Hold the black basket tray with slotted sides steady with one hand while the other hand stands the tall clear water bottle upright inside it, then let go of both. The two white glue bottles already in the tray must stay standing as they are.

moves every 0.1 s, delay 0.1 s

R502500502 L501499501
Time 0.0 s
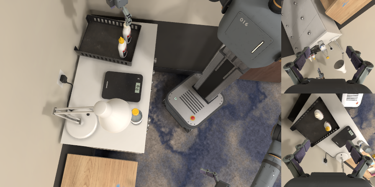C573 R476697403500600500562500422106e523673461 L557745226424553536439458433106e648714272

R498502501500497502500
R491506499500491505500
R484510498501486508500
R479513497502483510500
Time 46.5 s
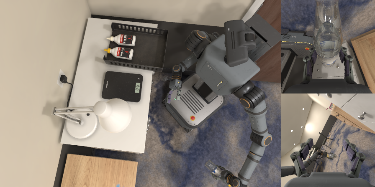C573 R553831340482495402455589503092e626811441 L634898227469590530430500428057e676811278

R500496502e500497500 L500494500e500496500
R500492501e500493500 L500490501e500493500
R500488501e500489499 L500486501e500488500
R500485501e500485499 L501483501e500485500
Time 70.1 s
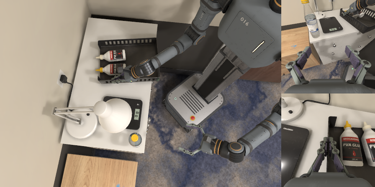C573 R463768352423564496492498600003e570736405 L549746273418547533537500593102e663729299

R500499495
hold
hold
R501499502
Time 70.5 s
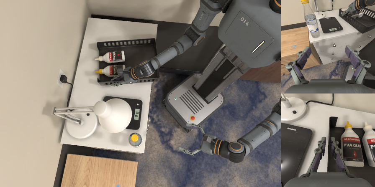C573 R463768349424564493490499599021e570736404 L549746273418547533537500593102e663729299

hold
R501497502
R505485501
R507472502500500499500
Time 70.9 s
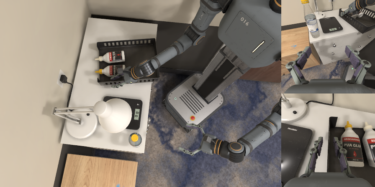C573 R463768350424564492490500599034e570736405 L549746273418547533537500593102e663729299

R505464503500501494500
R499466504501501488500
R493476506502502483500
R490488508503501480500
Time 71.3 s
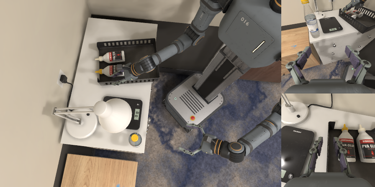C573 R464758350428569493491500600034e568736404 L549746273418546533537500593102e663729299

R489496511504501478500
R489497514504501478504
R489495516504502478500
R487495518503501478509
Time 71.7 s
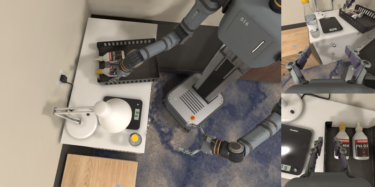C573 R460755353448585497492498600034e551731404 L548746273418547533537500593102e663729299

R482498518502501478500
R476503519501500478505
R472506521500500481500
R470507522499500484500
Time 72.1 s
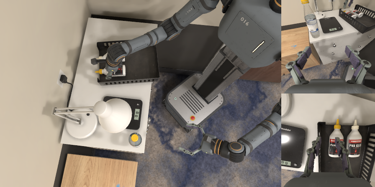C573 R454755360473596501492497600047e534722404 L549746273418547533537500593102e663729299

R476505520498500489500
R483502515498500494500
R491500509499500498500
hold
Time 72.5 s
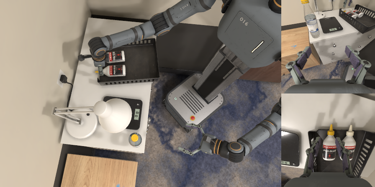C573 R445757366489599499492500600048e523712404 L548746273418547533537500593102e664729299

hold
hold
hold
hold
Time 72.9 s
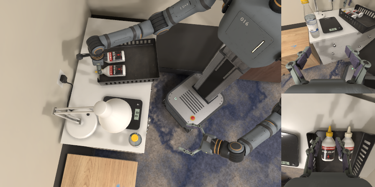C573 R443757367489599499492500600048e522711404 L549746273418547533537500593102e664729299

hold
R502499500
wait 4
Re499496497 Le497498502
R502500501e500492497 L501500501e496495504
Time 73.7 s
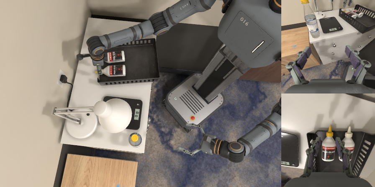C573 R443758367489599499492500600048e522711404 L549746273418547533537500593102e663729299

Re501487497 Le495490506
R502500501e501484496 Le495487507
Re501482496 Le495486507
R501498501e501484496 L502499500e495487505
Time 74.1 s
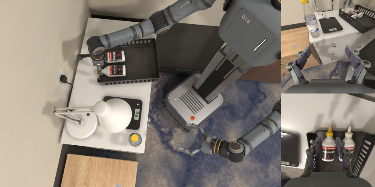C573 R443758367489599499492500600048e523708403 L548746273418546533537500593102e663726301

Re500487496 Le496490504
hold
hold
hold
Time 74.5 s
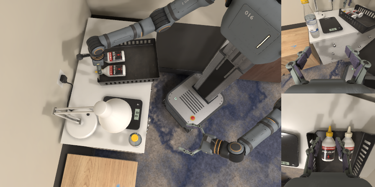C573 R443758367489599499492500600048e523703403 L549746273418547533537500593102e662722302

hold
R499508502500502500500
R497517504500503500500
R497524504500503500500
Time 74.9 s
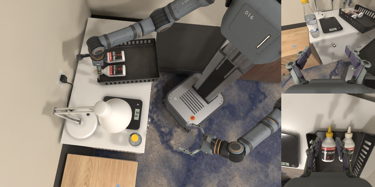C573 R443759367489599499493500600048e523703403 L549746273418547533537500593102e662722302

R498524503
R500519501
R501513501
R502506501
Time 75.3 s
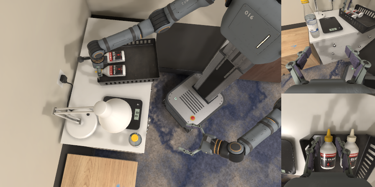C573 R442768368490599500495500600048e523702401 L548746273418547533537500593102e662722302

hold
hold
hold
R501505501
R501511501
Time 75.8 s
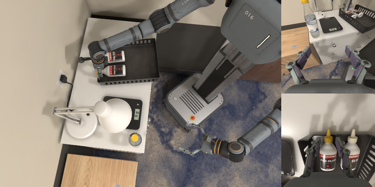C573 R442769368489599500495500600048e523702400 L549746273418547533537500593102e662722302

R501513501
R501510501
hold
hold
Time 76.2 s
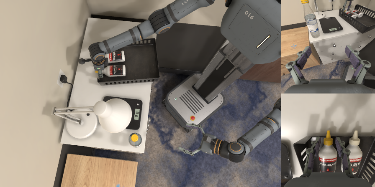C573 R442773368490599500495500600048e522701399 L549746273418547533537500593102e662722302

hold
R502498501499501500470
hold
R501499501
hold
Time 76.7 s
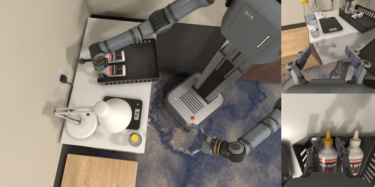C573 R442774368489599499496501600041e522702400 L549746273418547533537500593102e662722302

hold
hold
R501498501
R502495501500500503500
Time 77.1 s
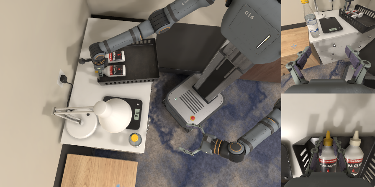C573 R442774369490599499496501600028e522701399 L549746273418547533537500593102e662722302

R503490501500500507500
R504484501500500512500
R506479501499500516500
R508476501499500519500
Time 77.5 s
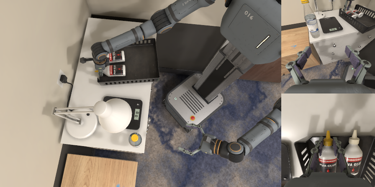C573 R442771369482598499496500600028e526707403 L548746273418547533537500593102e662722302

R509474501499500521500
R509474501499500522500
R509475500499500522500
R509476500499499522500
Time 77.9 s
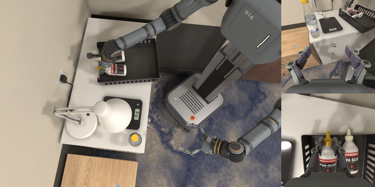C573 R445763369458591498496500600028e538716414 L549746273418547533537500593102e662722302

R510477500499500522500
R510478501499500522500
R510479501499500522500
R511481501499500522500
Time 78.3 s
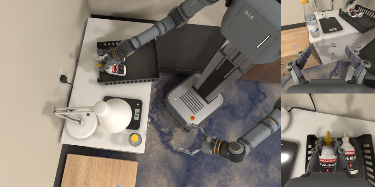C573 R448755369435576497496500600028e549721421 L549746273418547533537500593102e662722302

R511482501499500522500
R511484501499500522500
R511486501499500522500
R511487500498499522500
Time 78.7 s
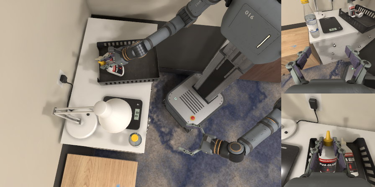C573 R451749369416555496495500600028e561725424 L549746273418547533537500593102e662722302

R511487500498497521500
R511487500498495521500
R511487501497492520500
R514488501497491518500
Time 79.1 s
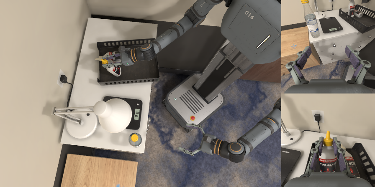C573 R454745369405530493492501600028e571726426 L549746273418547533537500593102e662722302

R518489502497491516500
R522491503498493515500
R526493503498494513500
R529495503498495511500
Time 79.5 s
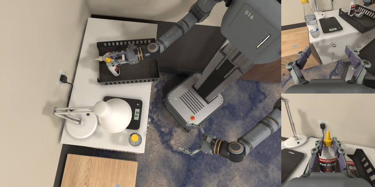C573 R460741370402509482482502598028e578725432 L549746273418547533537500593102e662722302

R532497503498495510500
R535498504499495510500
R539498505499496509500
R542498505499497507500
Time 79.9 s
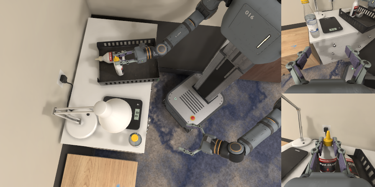C573 R471740370403496475475501597028e587723436 L549746273418547533537500593102e662722302

R544499505499498505500
R545499505
R545500504
R543500504
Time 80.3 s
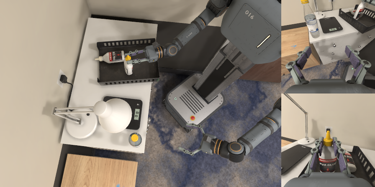C573 R486741372404490473473500596028e600720437 L549746273418547533537500593102e662722302

R539501504
R532502504
R525502504
R517503503
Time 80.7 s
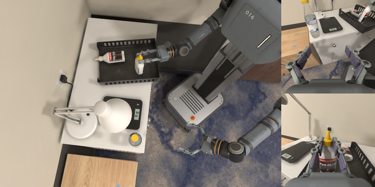C573 R501742373404490473472500596028e615714434 L549746273418547533537500593102e661722302

R512503503
R507502502
hold
hold
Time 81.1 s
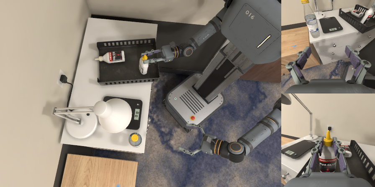C573 R506743374404490473472500596028e619712432 L549746273418547533537500593102e661722302

R500499501
hold
R500499501500500500500
R501501501501500498500
R501503501501500496500
R501503501
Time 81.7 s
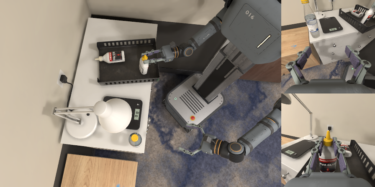C573 R506743374404491472472500596028e619712432 L549746273418547533537500593102e661722302

R501503501
R501502501
R500502501
R500501501
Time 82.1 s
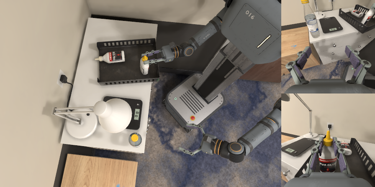C573 R506745374404494472472500596028e619712432 L549746273418547533537500593102e662722302

R501501501
R501502501
R501502501
R501499501
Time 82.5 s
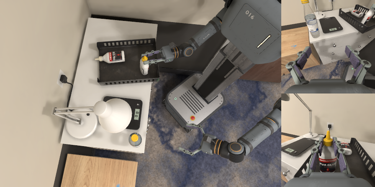C573 R506745374404493473472500596028e619712432 L549746273418547533537500593102e661722302

hold
hold
hold
hold
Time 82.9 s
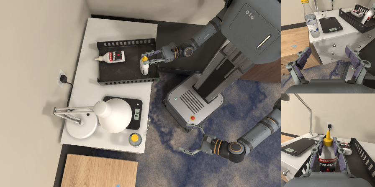C573 R506746374404494472472500596028e619712432 L549746273418547533537500593102e661722302

hold
R501499501500500500528
hold
hold
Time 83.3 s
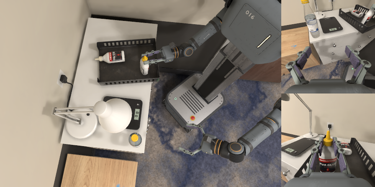C573 R506745374404493473472500596029e619712432 L549746273418547533537500593102e661722302

hold
hold
hold
R500496501
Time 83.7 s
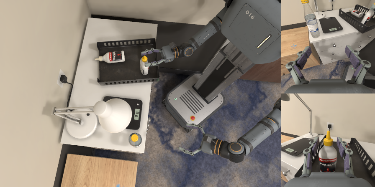C573 R506745374404493473472500596056e619712432 L549746273418547533537500593102e661722302

R499483503
R497468505499501500500
R492455510497503501500
R486449514495505503500
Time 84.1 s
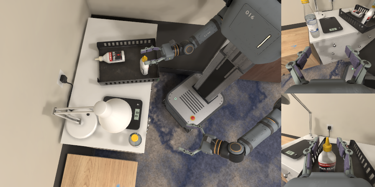C573 R505739374404494473473501596056e620711433 L549746273418547533537500593102e661722302

R480448516493506504500
R476451517491507504500
R475457517489508502500
R475463515489508500500
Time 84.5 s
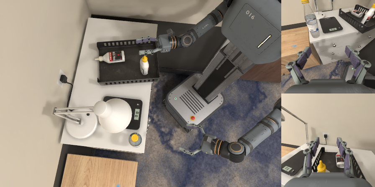C573 R498721380403488481480509598056e617711438 L549746273418547533537500593102e661722302

R476470513490508498500
R477475510491507496500
R478482506491505493500
R478489502492504490500
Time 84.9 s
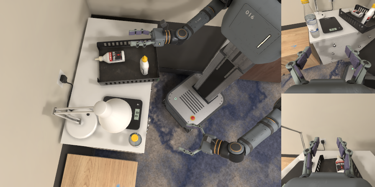C573 R489710384401489490488521597056e607714444 L549746273418547533537500593102e661722302

R479495498494503487500
R480500494497501485500
R482506490499499482500
R484511488500498481500
